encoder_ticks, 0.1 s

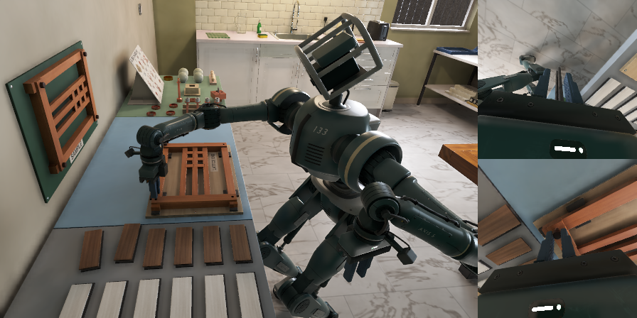R joints 85 18 -77 56 -101 97 70, 602 -142 70, 1 0 -100, -55 -83 -1, 15. L joints -38 74 62 131 95 -116 -64, 259 418 131, 0 0 -100, 100 -5 0, 28. Torso joints 252. Base. Camera 736 739 712, -39 -77 -50, -90 42 5
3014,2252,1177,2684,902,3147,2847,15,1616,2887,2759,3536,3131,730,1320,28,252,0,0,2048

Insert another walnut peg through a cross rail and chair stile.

3006,2252,1175,2684,901,3140,2846,0,1616,2889,2758,3535,3132,731,1320,28,252,0,0,2048
